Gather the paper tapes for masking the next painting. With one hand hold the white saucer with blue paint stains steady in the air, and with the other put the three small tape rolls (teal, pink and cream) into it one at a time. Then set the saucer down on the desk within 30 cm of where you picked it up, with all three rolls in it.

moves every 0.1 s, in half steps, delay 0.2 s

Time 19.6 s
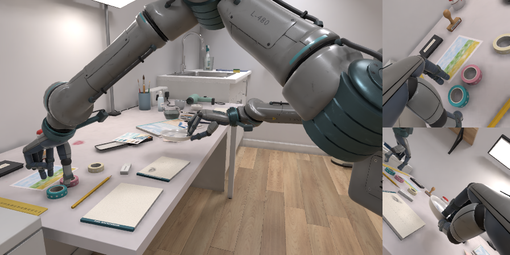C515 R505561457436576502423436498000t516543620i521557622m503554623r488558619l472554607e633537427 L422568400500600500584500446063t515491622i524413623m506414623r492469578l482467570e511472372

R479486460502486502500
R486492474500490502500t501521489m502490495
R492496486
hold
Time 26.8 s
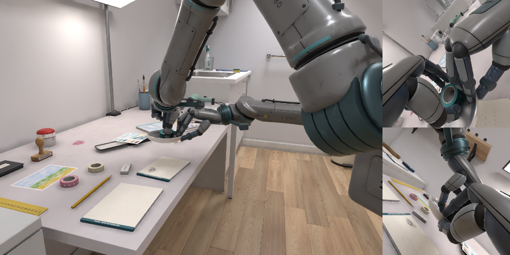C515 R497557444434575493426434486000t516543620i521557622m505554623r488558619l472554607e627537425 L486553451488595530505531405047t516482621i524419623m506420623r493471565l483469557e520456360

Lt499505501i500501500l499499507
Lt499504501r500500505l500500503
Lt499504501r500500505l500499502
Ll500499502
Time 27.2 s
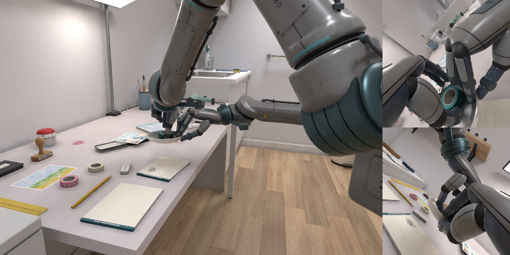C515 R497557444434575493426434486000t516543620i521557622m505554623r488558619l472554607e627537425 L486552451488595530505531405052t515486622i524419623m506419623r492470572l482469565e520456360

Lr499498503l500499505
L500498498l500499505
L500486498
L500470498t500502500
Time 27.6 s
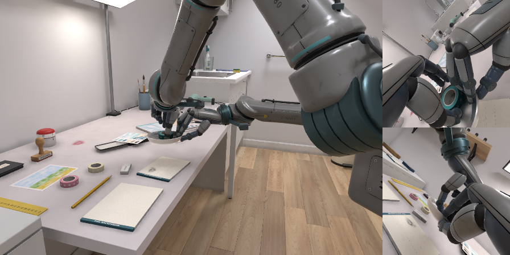C515 R497557444434575493426434486000t516543620i521557622m505554623r488558619l472554607e627537425 L486552451488595530505531405052t515487622i524420623m506419623r491469577l482468568e520456360

L494458492t500499500
L482452480t501497500
L461464457
L439482437t500504500i500494500m500495500
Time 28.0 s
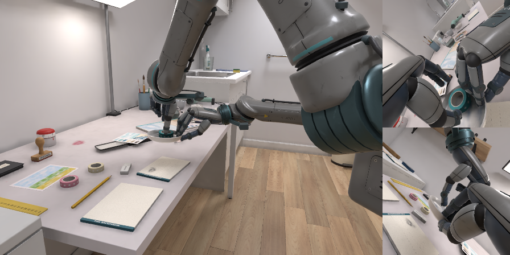C515 R498556444434575493426434486000t516543620i521557622m505554623r488558619l472554607e627537425 L484544448487595530505531405053t515488622i524420623m506419623r491468578l482468570e517453351

L427498429496496496500m500494500
L421506433492488494500
L421516445488478492500
L425524457486472490500
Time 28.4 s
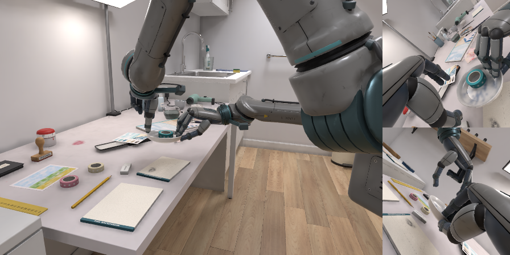C515 R497556444434575493426434486000t516543620i521557622m505554623r488558619l472554607e627537425 L471542436488595528508529405061t515490622i524415623m506414623r491468578l482468570e514453342

L431528467484470490500
L434530475482468490500e515518566
L434534477482468490500
L428540473484468490500
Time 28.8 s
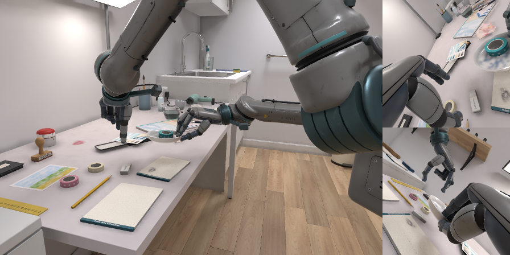C515 R497557444434575493426434486000t516543620i521557622m505554623r488558619l472554607e627537425 L453549426492599514533516407063t515491622i524414623m506413623r491468578l482468570e518455355

L422546469486470490500
L417550467488474492500
L419550467492482494500e454562527
L424550469496490498500e446556505
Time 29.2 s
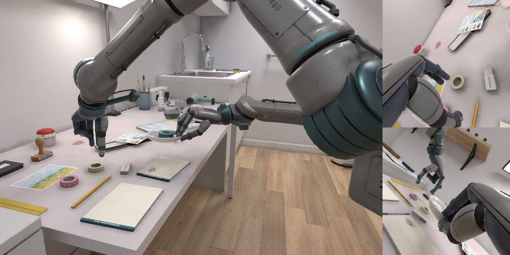C515 R498557444434575493426434486000t516543620i521557622m505554623r488558619l472554607e627537425 L439557420498600503551504414063t515491622i524414623m506413623r491468578l482468570e517462366

L442538475498496500500e454544495
L462526483
Rt500520490m499490494 L482512492
hold
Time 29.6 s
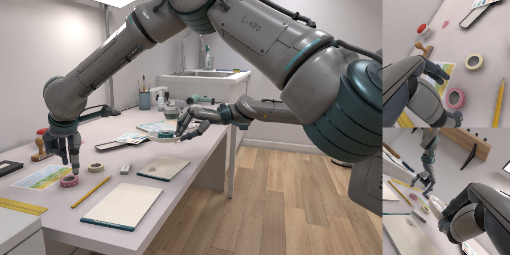C515 R497557444434575493426434486000t516543620i521557622m505554623r488558619l472554607e627537425 L425567414501600500557499418063t515491622i524414623m506413623r491468578l482468570e507474370

hold
Rm501492496
L500502500
L498510504
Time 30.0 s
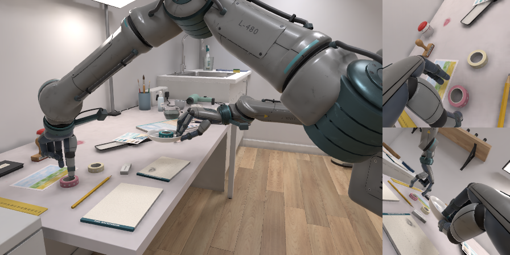C515 R498556444434575493426434486000t516543620i520557622m503554623r488557619l472554607e627537425 L423568413500600500557500418063t515491622i524414623m506413623r491468578l482468570e505477369

L496520506
L494528506
L494532506t500497500i500503500m500504500
L498530504t501494499i500501500m500502499r500501499
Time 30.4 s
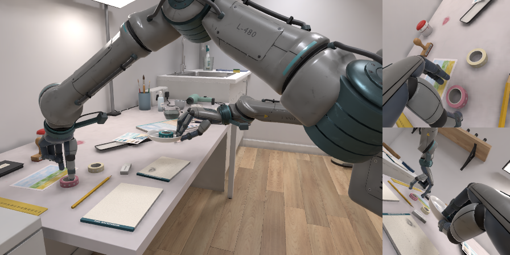C515 R497557444434575493426434486000t516543620i520557622m504554623r488557619l472554607e627537425 L422571414500600500557500418063t515491622i524414623m506413623r491468578l482468570e503479370

L500524500t500497500i500502500m500503500
L500514500t500497500i499500500m500501500
Lt500494499i500502500m500503500r500501496l501500498
Lt500501500i500499500m500501500r500500499l500500501
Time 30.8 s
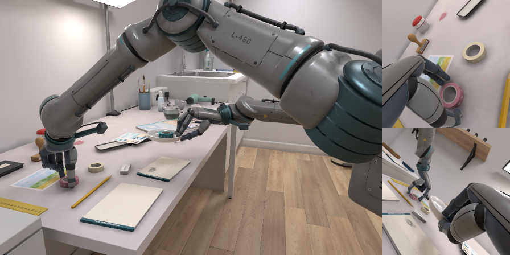C515 R497557444434575493426434486000t516543620i520557622m504554623r488557619l472554607e627537425 L422577415500600500557500418056t515487622i524416623m506416623r491469578l482468570e501483370

Lt500497500i500503500m500503500r500500498l501500500
Lt501493499i500505500m500506499r501501496l501501497
Lt501490498i500506500m500506499l502501496
Lt501491498i500505500m500506499r500501496l502501496
Lt500494499i500504500m500504500r500501496l502500496
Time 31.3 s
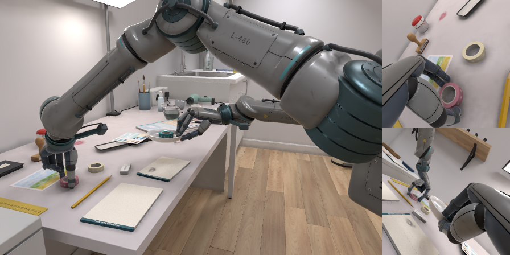C515 R498557444434575493426434486000t516543620i520557622m504554623r488557619l472554607e627537425 L422577415500600500557500418049t515483622i523419623m506420623r491469577l482468568e501483370

Li500504500m500505500r500501496l501500496
Lt500494499i500505499m500506499r500501496l501501496
Lt500491499i499507500m500508499r500501496l500501496
Lt500490498i499507499r500501496l500500497
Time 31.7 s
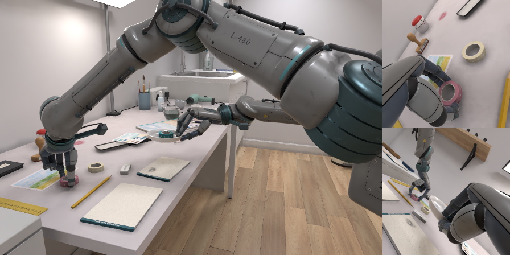C515 R497557444434575493426434486000t516543620i520557622m504554623r488557619l472554607e627537425 L422577415500600500557500418040t516478621i524422623m506423623r492471571l484469562e501483370

Lr500501496
Lt501488498r500500496l500499499
Lr500500496l500499499
hold
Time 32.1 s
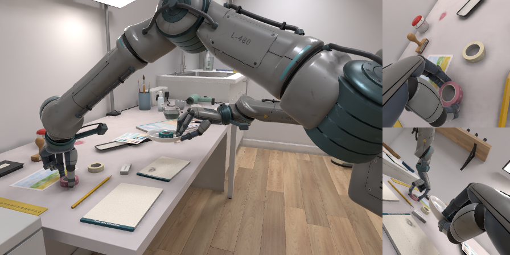C515 R498557444434575493426434486000t516543620i520557622m504554623r488557619l472554607e627537425 L422577415500600500557500418039t515479621i524424623m506425623r492472567l483470558e501483370

L500498500
R500498500502500500500 L500486500
R500498500502500498500 L502468500
R500496500500500496500 L508446504e520468498
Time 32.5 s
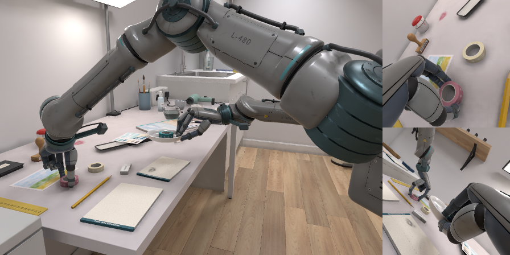C515 R497557444434575493426434486000t516543620i520557622m504554623r488557619l472554607e627537425 L422576415500600500557500418039t515478622i524424623m506425623r492472565l483469557e501483370

R502494500500500494500 L518432506e530458500
R500494500502500494500 L536422515500504500500e544448503
R500494500502500494500 L552420523500508500500e554446503
R500494500502500494500 L568426529500516500500e558446501
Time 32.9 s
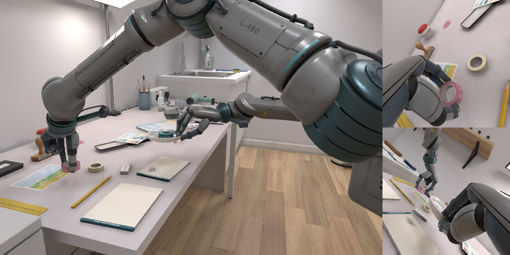C515 R497556444437577493424437485000t516543620i520557622m504554623r488557619l472554607e627535426 L425564416500600500557500418039t515478622i524424623m506425623r492472565l483469557e506476370

L579436533498522498500e556452499
R500496500500500496500 L585446535498524498500e556456495
R500498500500500496500 L589454537500524498500e556462495
L593462540500522498500e556466497
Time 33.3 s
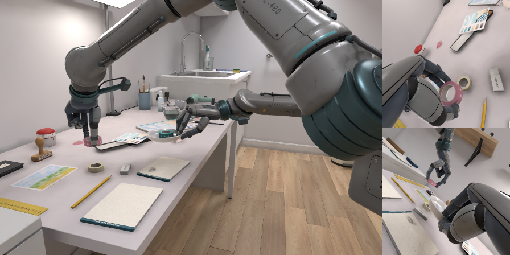C515 R498556444441580494421441484000t516543620i520557622m504554623r488557619l472554607e626531427 L442548423500600500544500410039t515478622i524424623m506425623r492472565l483469557e521462370

L593470542500518500500e558472499
L589484539500512500500e556480501
L583494535500508498500
L566500527
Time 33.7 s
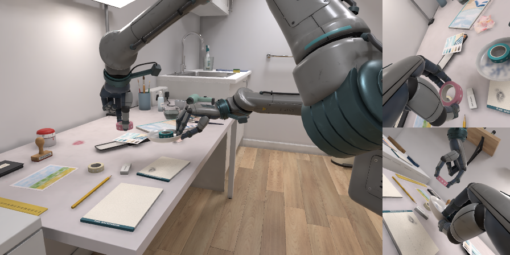C515 R498555444442581494420441484000t516543620i520557622m504554623r488557619l472554607e626530427 L460542431499600500532500405039t515478622i524424623m506425623r492472565l483469557e530457369

L544504519
R500498500 L524504510
hold
hold
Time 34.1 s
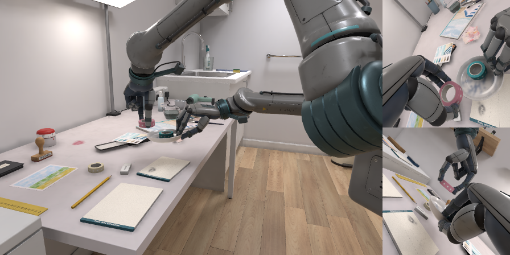C515 R498555444442581494421441484000t516543620i520557622m504554623r488557619l472554607e626530427 L473542436500600500530500405039t515478622i524424623m506425623r492472565l483469557e540455370

hold
hold
L512502504
L526506508502500500500
L540510513506500502500t502488497m500507498r500499498
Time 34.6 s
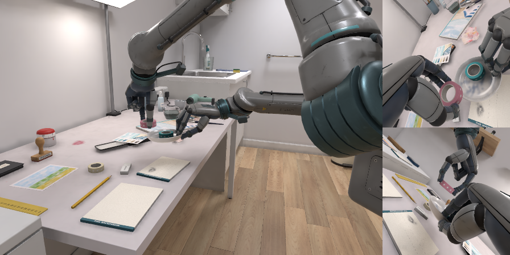C515 R498555444442581494421441484000t516543620i520557622m504554623r488557619l472554607e626530427 L473542436500600500530500405039t515478622i524424623m506425623r492472565l483469557e541455370

L550516515506500502500e518488488
L550518513504500500500
Rt499520490m501491495 L546518513504500500500
L534520511504500500500
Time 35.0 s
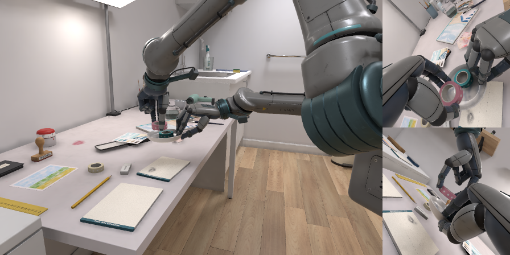C515 R498555444441581494421441484000t516543620i520557622m504554623r488557619l472554607e626530427 L484545439500600504530504405039t516478622i524424623m506425623r492471564l483469557e545453369

L520522506
L510524502
L506522502t500491498i500504500m500505499
L504514502t500497500i500501500m500502500r500500499
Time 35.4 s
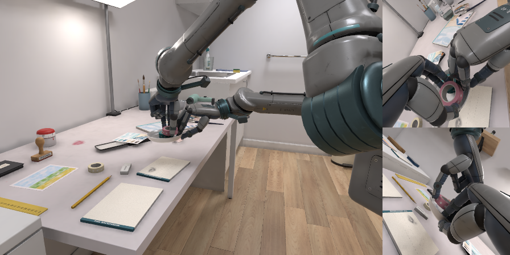C515 R498555444442581494421441484000t516543620i520557622m504554623r488557619l472554607e626530427 L489549441499600505530505405039t516478622i524424623m506425623r492471564l483469557e546453369

Lt501501500i500499500m500499500r500501500l500500499
Lt502503500i500496500m500497500r499500500l500500499
Lt502504500i500495500m500495500r500499500l500500501
Li500497500r500499500l500500501
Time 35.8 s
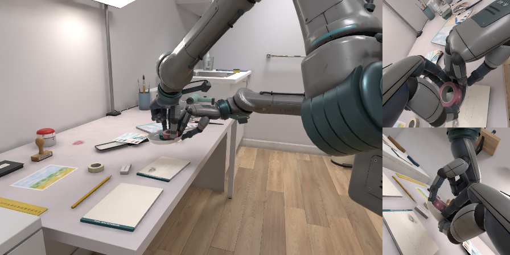C515 R498556445442581494420442484000t515542620i521556621m504554623r488558619l472554607e626530427 L489551441499600505530505405042t515480622i524423623m506424623r493471564l483469556e545454370

Lt501502500m500498500
Lt501502500i500501500
hold
hold
